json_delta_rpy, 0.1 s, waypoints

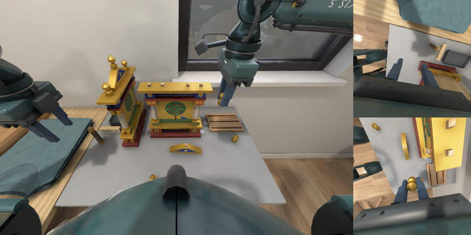R 393 -138 280, 0 0 -100, 100 0 0, 23. L 317 328 231, 0 0 -100, 100 1 0, 48. Base. Head 0 46. Camera 110 0 492, 70 0 -72, 0 -100 0

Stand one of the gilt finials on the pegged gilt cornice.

{"right": {"position": {"x": 57.7, "y": 33.9, "z": 36.3}, "rotation": {"roll": 0.3, "pitch": 0.1, "yaw": 0.0}, "grip": 0.12}, "left": {"position": {"x": 0.5, "y": 0.2, "z": -0.1}}, "base": {"forward": 0.0, "left": 0.3, "turn_left": 0.0}, "head": {"pan": -0.3, "tilt": 0.0}}
